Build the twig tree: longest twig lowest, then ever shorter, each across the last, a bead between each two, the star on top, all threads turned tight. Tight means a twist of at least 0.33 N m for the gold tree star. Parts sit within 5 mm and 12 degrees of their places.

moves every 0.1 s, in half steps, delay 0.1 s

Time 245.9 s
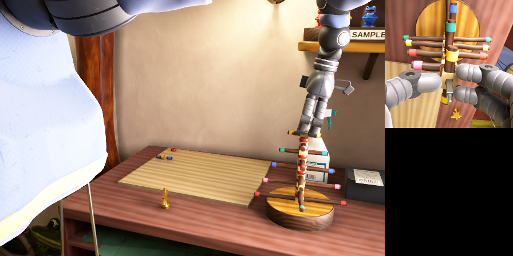C515 R578566485480598503472497404015t500480658i515517660m485517660e601452378

hold
Rt500501500i500499500
R497498499t500500499i500499500m500499500
Rt500498500i500502500m500502500
Rt500497500i500503500m500503500
Rt500496500i500505500m500505500
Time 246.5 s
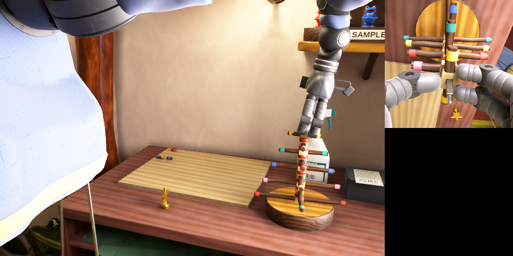C515 R578566485480598503472497404017t500479658i515518660m485517660e601452377

Rt500495500i500507500m500507500
R502490495t500496500
R509482491501502502500
R516470487501504502500m500502500
R517460485503508501500
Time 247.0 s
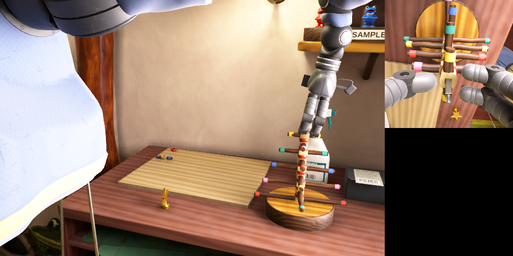C515 R580565484480598504471498404030t500473658i515525660m485525660e601452376

R496450497504514500500
R470446511506522499500
R440458531506528499500
R422474549508530498500e498490519
R415492562506530499500e500488543
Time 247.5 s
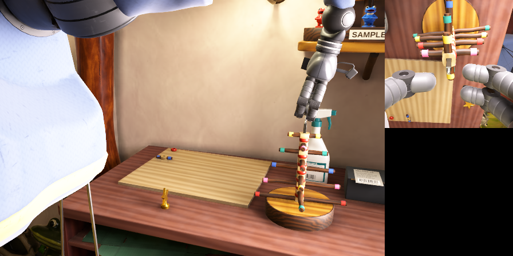C515 R575553486481597512456502410031t500473658i515526660m485526660e600452369

R418504569504530500500e501490558
R425518572505528502500e499494568
R427524573505528502500e496496576
R432530573504528500500e494498584
R434534577503526501500e491504592
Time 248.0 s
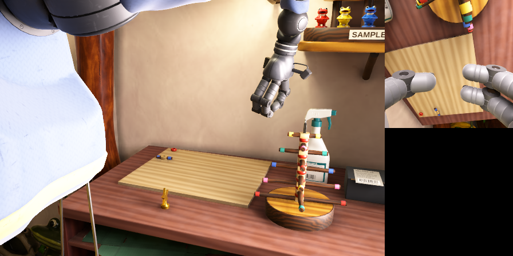C515 R554556505486597520432506427031t500473658i515526660m485526660e599448388

R437536579504524503500e488508594
R440538580504524503500
R442540579503526501500
R444542578503526501500
R445542580503524501500e471520601
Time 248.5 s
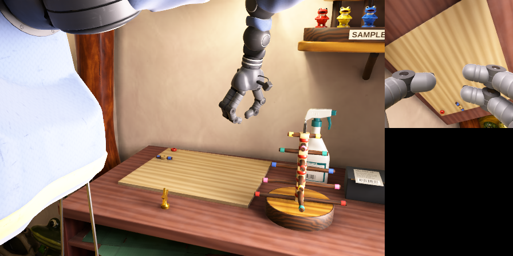C515 R538567527490597524416505445031t500473658i515526660m485526660e595449416

R445542580501524502500e466522601
R446542582501526502500e462528601
R447544581501526502500e458534598
R447542581500524500500e455534595
R447542581502524499500e447536597
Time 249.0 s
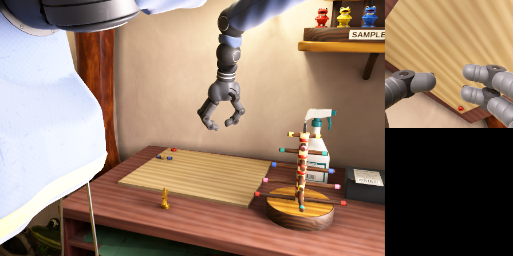C515 R524579550495597526406503467031t500473658i515526660m485526660e584454445

R445542582502526499500e443540595
R446540582500526500500e439544592
R446538584498526501500e435538588
R446538584498528501500e428540587
R444538583498528501500e422546585
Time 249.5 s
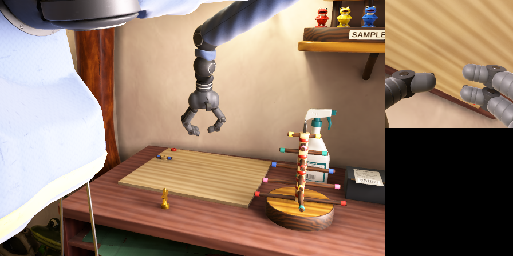C515 R509591573500597525400502491031t500473658i515526660m485526660e567463472

R444536583498528501500e420548580
R444536583498528501500e411550580
R444536583498526501500e405550574
R444536583497526499500e398552573
R446538579496526500500
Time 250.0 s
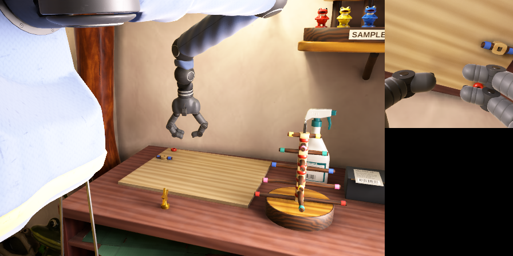C515 R494602597504598521402500518031t500473658i515526660m485526660e543475494

R450534578498524501500
R455542566498520501500
R464538552498514501500
R475534538500508500500e420538532
R487526523e445528519
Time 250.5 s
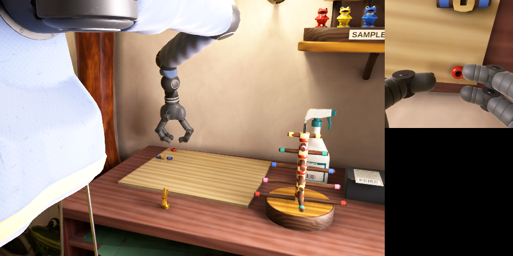C515 R482613616506599515407500537031t500473658i515526660m485526660e516489509

R495518512501500497500e463526510
R497510504e478520505
hold
R500494500
hold
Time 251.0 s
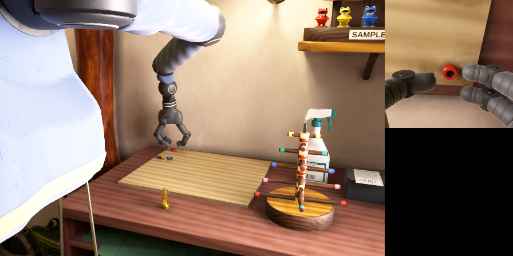C515 R480618620507599515408500539031t500473658i515526660m485526660e508493511

hold
R497496499
R496500502
R498506505501500502500
R498512505
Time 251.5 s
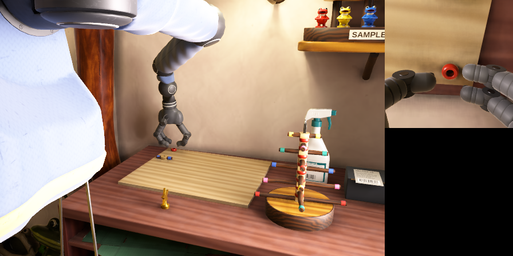C515 R480618620506599515408500539031t500473658i515526660m485526660e508493511

R497518504500498500500
R496518502
R497514499
R499508498
hold
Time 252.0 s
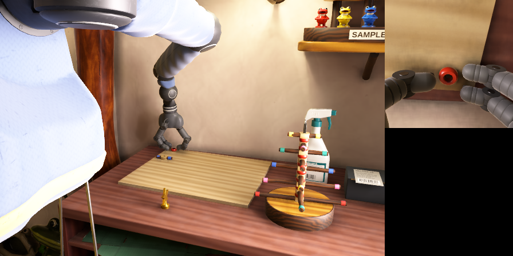C515 R480623622506599515407500538031t500473658i515526660m485526660e505497512

hold
hold
Rt500506500i500495500m500495500
hold
Ri500495500m500495500
Rt500503500i500495500m500495500
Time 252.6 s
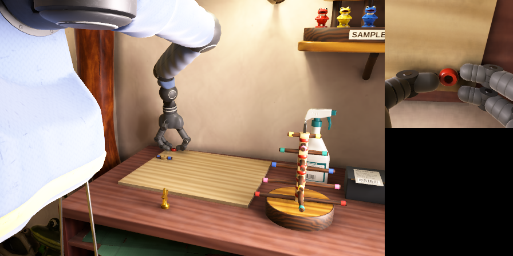C515 R480623622506599515407500538022t500478658i515522660m485522660e505497512

Ri500495500m500495500
Rt500502500i500495500m500495500
Rt500503500i500495500m500495500
Rt500504500i500495500m500495500
Rt500499500i500499499m500499500
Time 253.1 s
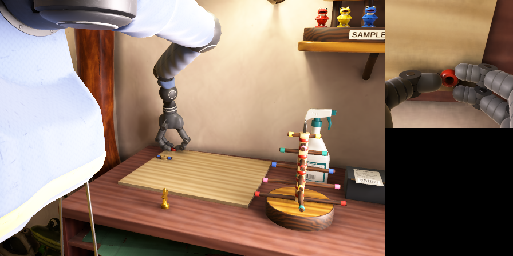C515 R480623622506599515407500538014t500480659i515516661m485516660e505497512

Rt500501499i500498498m500499499
R500494496
R502484495
R505472488t500502499m500498499
R510462479i500499500
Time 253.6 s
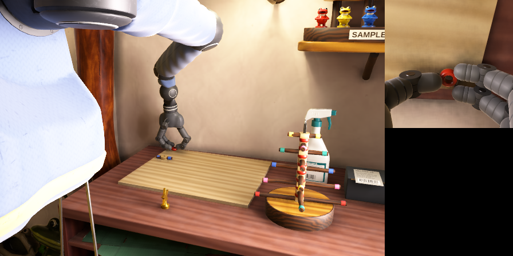C515 R481621621506599515407500538013t500480659i515515660m485515660e507496511

R519454468502500499500
R528446454e569458473
R537444441502498499500e583454464
R545442430e590456456
R549444421500496500500
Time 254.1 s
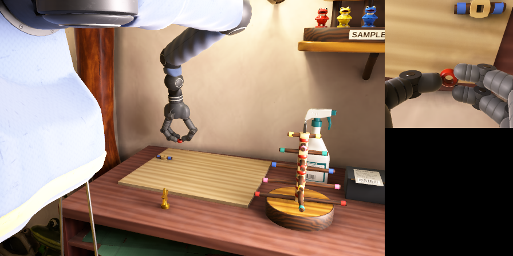C515 R489608609507598518407500537013t500480658i515515660m485515660e525485505

R552446417500496500500
R553452414500498500500e586460440
R553452414502498499500
R552452413
R554454412499498498500
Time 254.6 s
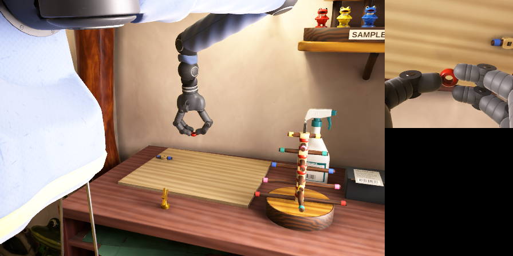C515 R503594586507598521406500535013t500480658i515515660m485515660e552472487

R552456413499498498500e569470429
R552458413e565470426
R554458412499500498500e564474422
R554458412499498498500e563474416
R554458413e559476413
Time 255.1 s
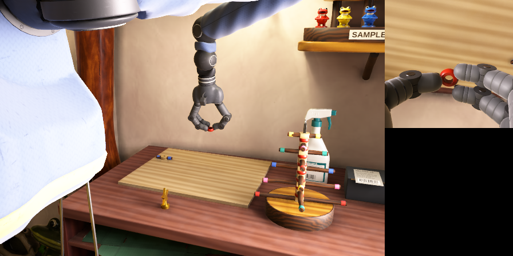C515 R519583562509597522406501534013t500480658i515515660m485515660e572463466

R554458413499500498500e555478411
R554456413e552482408
R555458415e551484402
R555458415498498501500e544482401
R556456417
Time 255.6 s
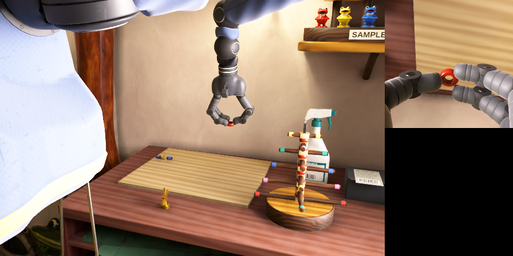C515 R534572538509597523406501533013t500480658i515515660m485515660e587456440

R559454418
R560454420496500500500
R560456420494498501500e527492399
R562456423494498501500e523492396
R564456424494498501500e520500395
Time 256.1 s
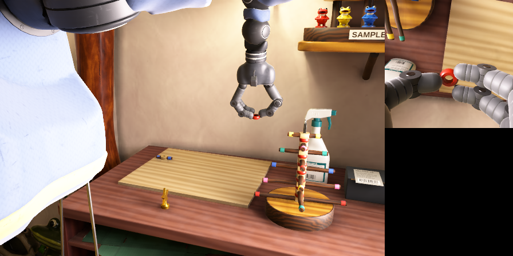C515 R551560515508597521405501531013t500480658i515515660m485515660e597453410

R567456425493498504500e515504398
R567460425493498504500e510508405
R564466429494498501500e508514410
R556474438496498500500e502504425
R545482448496498500500e498490438
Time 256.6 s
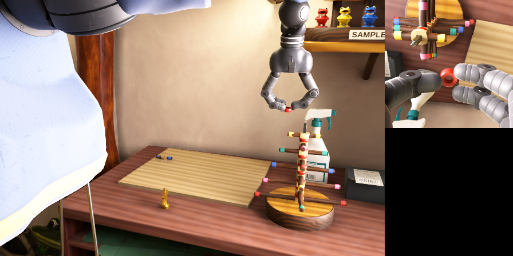C515 R570550495505598518404499529013t500480658i515515660m485515660e601454382

R534490460e498498456
R519494472497500499500e500506469
R510498484
hold
R499496498
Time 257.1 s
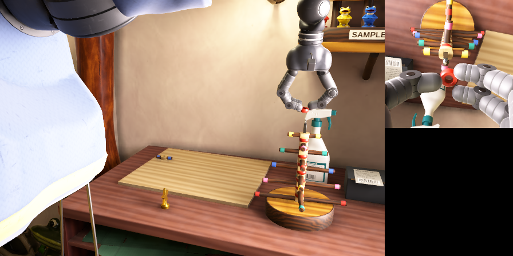C515 R577549487504599516404499528013t500480658i515515660m485515660e601453370

hold
hold
R496498497497500499500
R498500496493500499500
R499504494487500497500
R499506494485500497500e497476538
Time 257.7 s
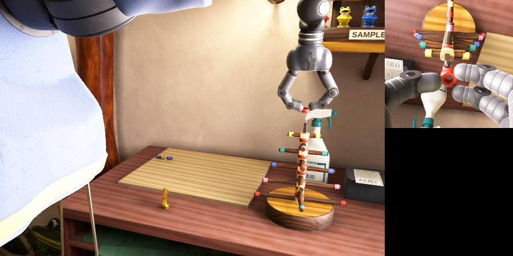C515 R577549486504599513404501528013t500480658i515515660m485515660e600452372

R499512494487500497500e496476531
R497518495491500500500e498486521
R497520495496500500500e499496512
R498518496
R497518499
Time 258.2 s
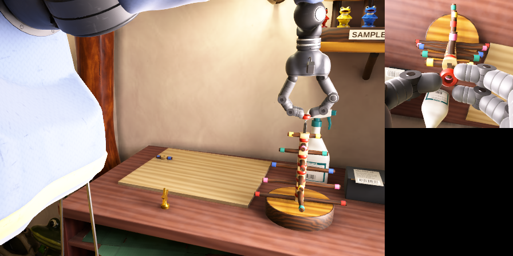C515 R578554485505600503404504528013t500480658i515515660m485515660e600447380

R497516499
hold
hold
hold
R496504497
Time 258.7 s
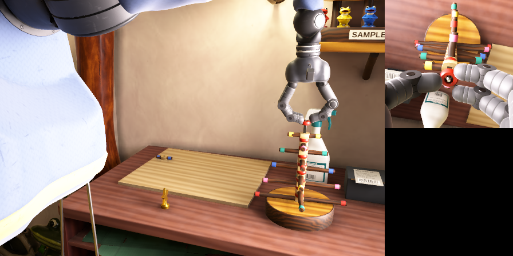C515 R578557485506600503404504528013t500480658i515515660m485515660e600449380

R497510499
R497516499
R497518499
R497514499
R495508498
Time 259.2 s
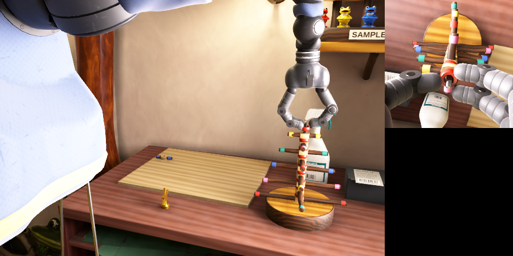C515 R578562485506600503404505528013t500480658i515515660m485515660e600450381

R495502498
hold
hold
Rt500501499m500499499
R497498499t500501500i500501500m500500501
Rt500498500i500502500m500502500
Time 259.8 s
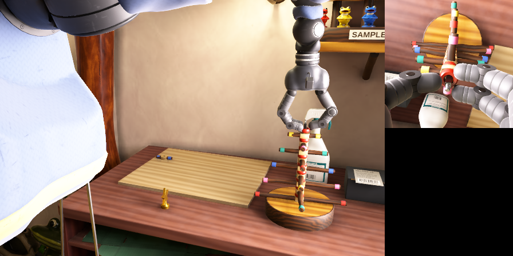C515 R578563485506600503404504528013t500480658i515515660m485515660e600451381

R496498497t500497500i500503500m500503500
Rt500494500i500507500m500507500
Rt500494500i500509500m500509500
R495492494i500508500m500508500
R490484485502500499500
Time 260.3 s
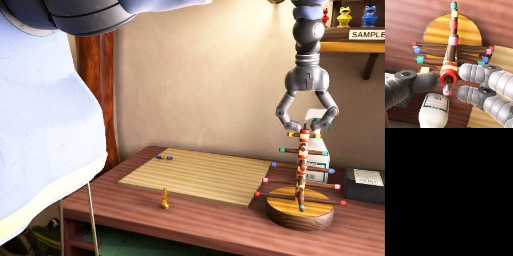C515 R578563484506600503404504528026t500474659i515523660m485523660e600451381

R480476474502498499500
R469470471504494498500e499498467
R449470484504488498500e499492480
R429474503505480497500e498492505
R416486530505474497500e497484538
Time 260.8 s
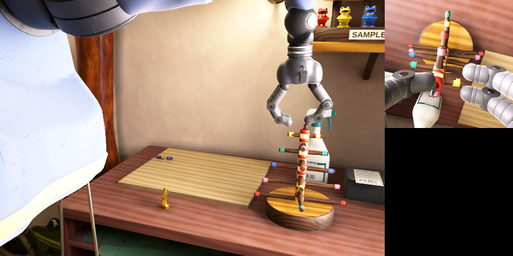C515 R569557479507600507402505521031t500472659i515526660m485526660e600450375

R411500550506470499500e496484558
R413510563506468499500e495486570
R420516568507466501500e492492576
R424522571507466501500e492498576
R428524573507468501500e492506576
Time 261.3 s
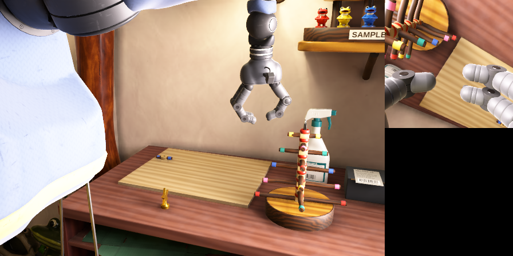C515 R546559495506599515401507492031t500472659i515526660m485526660e598444394

R431528576508468503500e487512579
R432532578508466503500e486516577
R435534579508466503500e485522575
R437536578506468504500e487524570
R439538579507468505500e482530570
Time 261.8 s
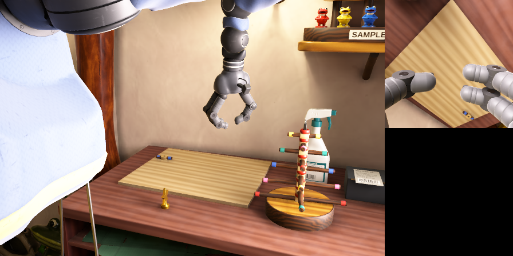C515 R528568517499598520408507462031t500472659i515526660m485526660e593445419

R442540579507468505500e481530568
R442540579506470504500
R442540579506470504500
R442542579505470506500
R443542581505472506500e469538570
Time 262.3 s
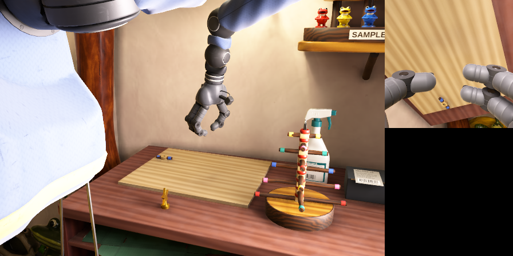C515 R511580539489597522423506437031t500472659i515526660m485526660e585452442

R443542581505474504500e463534573
R442542579505474504500e459536573
R444544578503476505500e456540572
R445544580503476505500e452542572
R442544579503478505500e445544573
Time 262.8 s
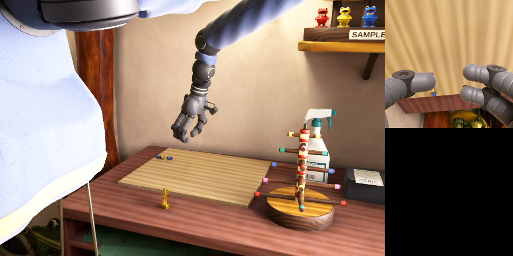C515 R495592561479596520441503419031t500472659i515526660m485526660e573461463

R442544579503480505500e439544574
R442546579500480504500
R443548577500482504500
R446550570501484502500
R453546562501486502500
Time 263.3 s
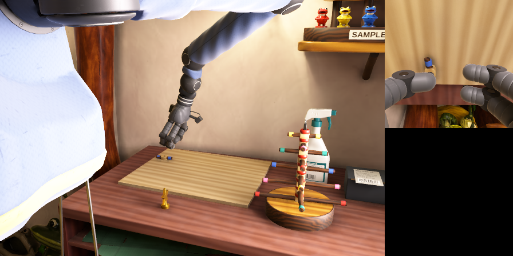C515 R479606582471595514458500409031t500472659i515526660m485526660e555472484

R465542550501490502500
R476538537502492499500
R484530522
R490520512502498499500
R498508505
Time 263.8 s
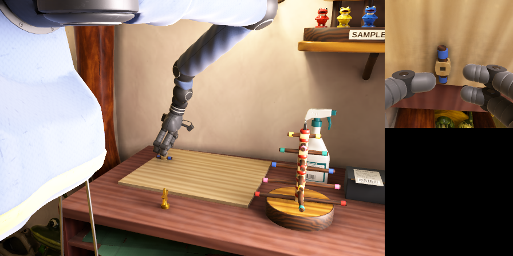C515 R471617593469595511466500406031t500472659i515526660m485526660e541481496

hold
R497498499
hold
hold
R497500504500496500500
R499504507500494500500
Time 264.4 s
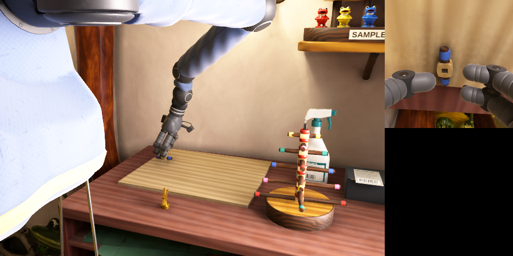C515 R471618594469595511466500406031t500472659i515526660m485526660e540483496

R497514508500494500500
R497522504
R499520503
R498510501
R497504499
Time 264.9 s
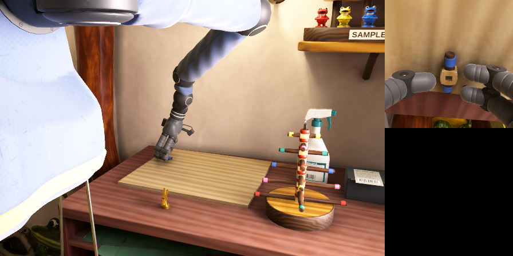C515 R471622595469594510470500405031t500472659i515526660m485526660e537486498

Re492502506
hold
hold
Rt500507500i500496500m500496500
Ri500495500m500495500
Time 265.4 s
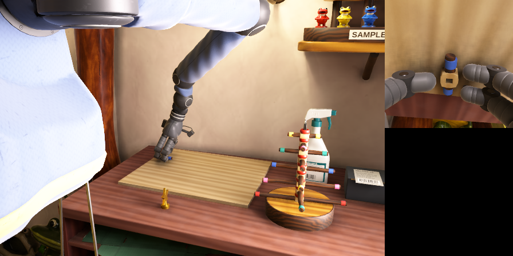C515 R471623595469594510469500405031t500472659i515526660m485526660e536485498

Rt500506500i500495500m500495500
Rt500503500i500495500m500495500
Ri500495500m500495500
Rt500502500i500495500m500495500
Rt500498500i500501500m500495500
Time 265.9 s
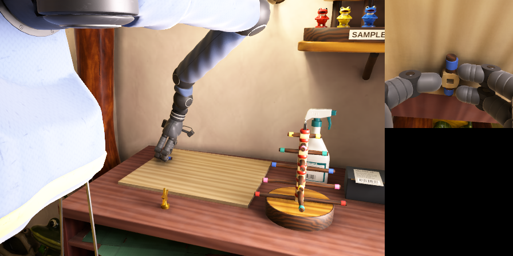C515 R471623595469594510470500405017t500480659i515519660m485519660e536485498

Rt500499499i500499499m500499499
Rt500502499i500498499m500499499
hold
R497496499
R499488498
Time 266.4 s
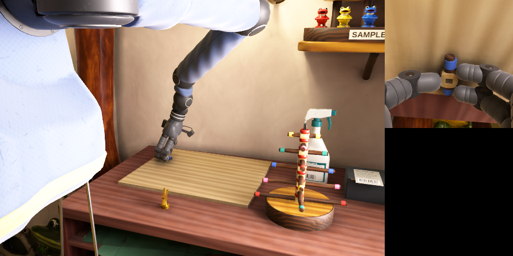C515 R471623595469594510470500405016t500479658i515518660m485517660e536485498

R501478497m500498499
R502466495500502500500t500502499i500497499
R505454488500506500500
R515440481500512500500
R522430473500518500500
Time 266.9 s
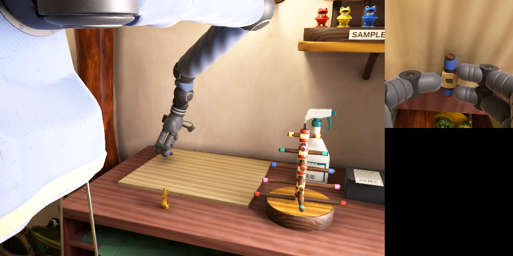C515 R472616594469594511467500405016t500480659i515518660m485517660e540481496

R532426461499524498500
R541422452499528498500e565456446
R547424447498530501500t500503499m500497499e569456437
R549428443498532501500i500497499
R552432439498532501500
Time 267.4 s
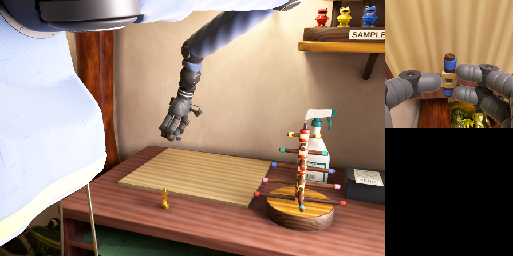C515 R482596583473594518446501416016t500480659i515518660m485517660e557469482

R555438436498532501500
R558442434498532501500e562472423
R559446431497532499500e557474423
R559448431499532498500e554476421
R559454431497532499500e549478421
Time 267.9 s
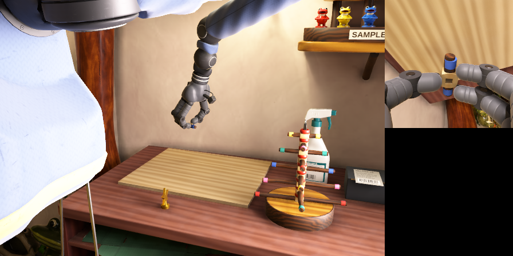C515 R499580566479594526422500437015t500480659i515518660m485517660e576460460

R561456430498530501500e546480418
R563456430498530501500e544482415
R564460427497530499500e541486414
R564460427499528498500e535486415
R564462427499528498500
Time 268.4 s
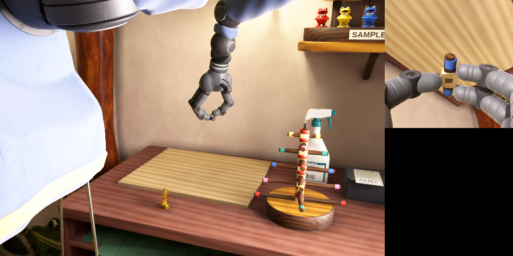C515 R517568546487594531407500463015t500480659i515518660m485517660e588454436

R564464427497530499500
R564466429497530499500
R564468429497528499500e525494408
R566468428499528498500e521494406
R565468426499528498500e519500405
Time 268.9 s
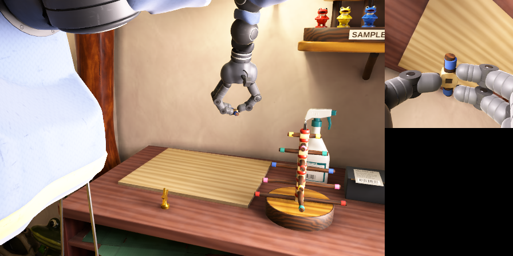C515 R536559526496594533400500490015t500480659i515518660m485517660e597451410

R565468426498526501500e514506405
R565470426497526499500e512510406
R565474426499526498500e510516405
R566478428499524498500e507520404
R563482429497518499500e503526411
